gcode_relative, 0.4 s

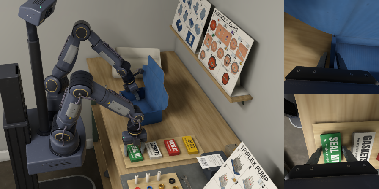R 375 -314 885, 0 0 -100, 100 2 0, 72. L 517 156 885, 38 4 -93, 10 -99 0, 30. Base. Camera -1 -1622 2102, 25 80 -54, 96 -27 4

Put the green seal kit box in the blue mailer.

T1 G91 G1 X0.1 Y0.1 Z-0.6 A0.0 B0.0 C0.0 S65.8
